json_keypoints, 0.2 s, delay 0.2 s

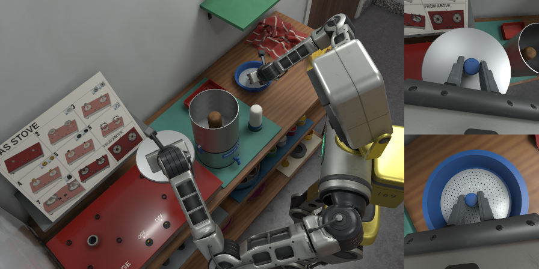R 395 -536 23, 40 -49 -77, -77 -64 0, 23. L 557 93 358, 44 -51 -75, -76 -65 0, 29. Base. Camera 226 563 1276, 21 -50 -84, -96 -26 -9
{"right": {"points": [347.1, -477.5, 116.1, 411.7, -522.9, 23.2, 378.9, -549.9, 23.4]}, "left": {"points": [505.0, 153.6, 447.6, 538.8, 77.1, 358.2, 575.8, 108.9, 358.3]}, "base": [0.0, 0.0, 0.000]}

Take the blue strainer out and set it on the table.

{"right": {"points": [347.2, -478.5, 117.1, 420.3, -515.5, 23.4, 369.8, -557.1, 23.3]}, "left": {"points": [504.8, 153.7, 448.1, 542.4, 80.5, 358.6, 571.8, 105.7, 358.7]}}
